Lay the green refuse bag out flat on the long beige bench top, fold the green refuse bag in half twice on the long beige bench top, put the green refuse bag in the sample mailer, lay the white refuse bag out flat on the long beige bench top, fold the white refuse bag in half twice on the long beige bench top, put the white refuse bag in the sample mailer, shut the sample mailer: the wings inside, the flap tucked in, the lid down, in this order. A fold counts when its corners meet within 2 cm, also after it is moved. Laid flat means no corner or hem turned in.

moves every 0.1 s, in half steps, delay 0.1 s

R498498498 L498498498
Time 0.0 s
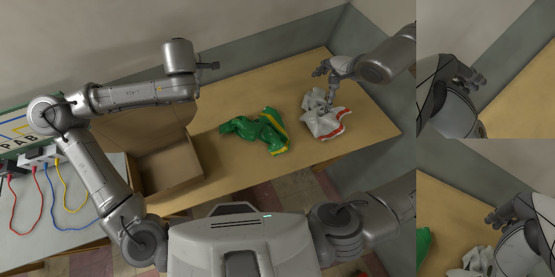C564 R582642361500600500495500600104t509490633i525612635m507613635r489613631e648628290 L477634372500600500505500400104t509510633i525388635m507387635r489387631e392596317

B498498501
B493491505
B486482511
B479473516
B473465520
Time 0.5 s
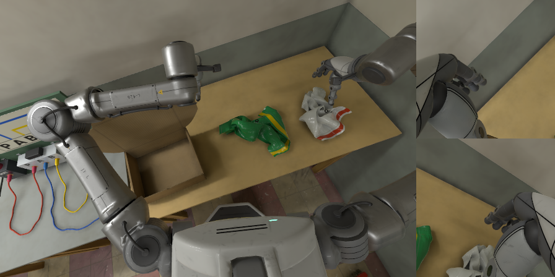C564 R584642359500600500493500600104t509490633i525612635m507613635r489613631e650628289 L478634368500600499507499400104t509510633i525388635m507387635r489387631e395596313

B467458523
B463453527
B461449529
B460446530
B460446530
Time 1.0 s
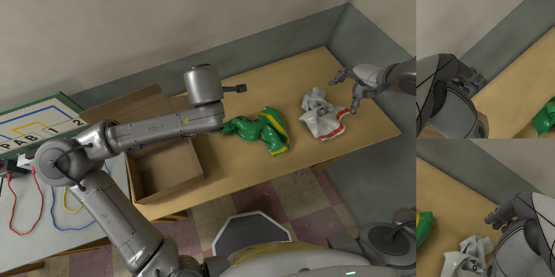C564 R597642349500600500484500599104t509490633i525612635m507613635r489613631e668628286 L490633347500600500516500401104t509510633i525388635m507387635r489387631e411596287

B461448530
R499498498 B463452528
B466456525
B470462522
B476469517
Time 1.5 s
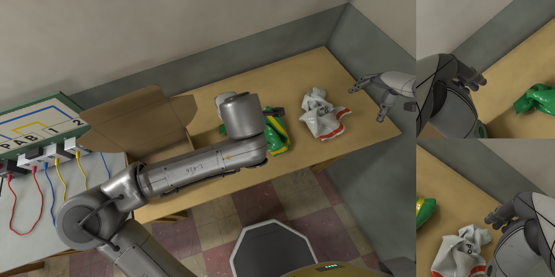C564 R610642341500600500475500597104t509490633i525612635m507613635r489613631e688629286 L505633329500600500525500403104t509510633i525388635m507387635r489387631e433596259

B483478512
B490487508
hold
hold
hold
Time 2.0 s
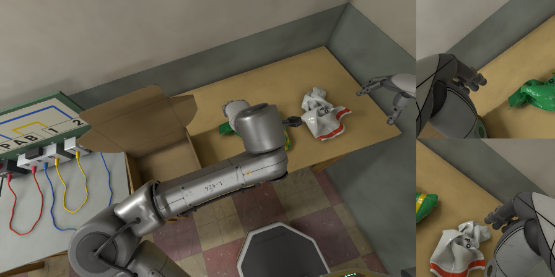C564 R616642338500600500470500596104t509490633i525612635m507613635r489613631e696629286 L511634322500600500530500404104t509510633i525388635m507387635r489387631e443596248

hold
hold
L501498496 E499497
E496485
E493471
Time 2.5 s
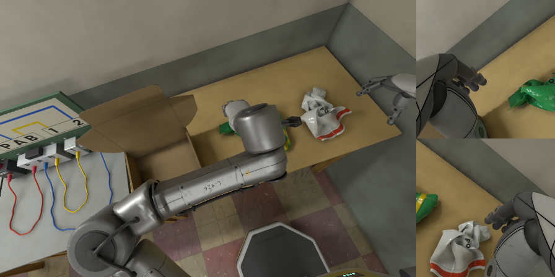C564 R616642338500600500471500596104t509490633i525612635m507613635r489613631e697628285 L511634322500600500529500404104t509510633i525388635m507387635r489387631e443596248

L497498497 E492468
hold
hold
hold
hold
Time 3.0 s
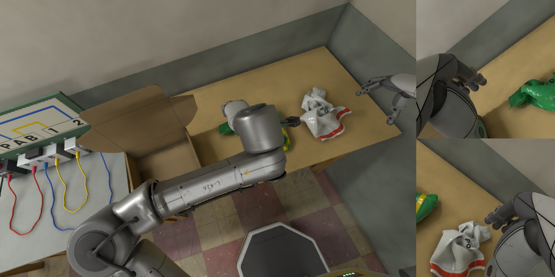C564 R616642338500600500471500596104t509490633i525612635m507613635r489613631e697628286 L510634322500600500529500404104t509510633i525388635m507387635r489387631e443596248

R497498497
hold
hold
R499494497 L499496497
R499482497e497488503 L499484497e501488503
R499466497e497472503 L499466496e501470503
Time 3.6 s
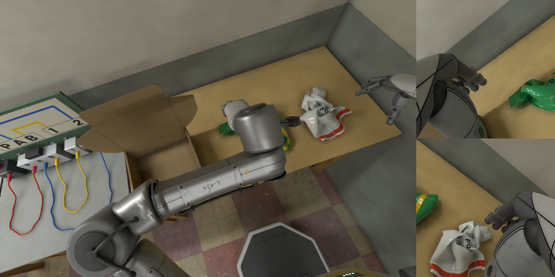C564 R616642338500600500471500596104t509490633i525612635m507613635r489613631e696628286 L510634322500600500529500404104t509510633i525388635m507387635r489387631e443596248

R499452496e496460505 L499452496e501458503
R499446496e496456505 L499448496e501456503
R499448497e496456505 L499448497e501458503
R499456497e496460505 L499454497e501460503
R499460497e497464503 L499460497e501462503
